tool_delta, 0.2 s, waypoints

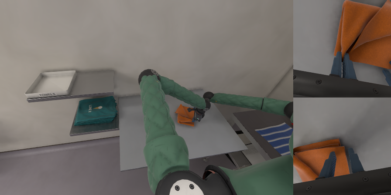R 482 937 867, -20 96 19, 92 25 -29, 30. L 409 900 710, -10 99 11, 29 -7 95, 5. Base. Camera 966, 1 67 74, 100 -2 0

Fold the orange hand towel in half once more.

R500499502499500500500 L500500500500500500495
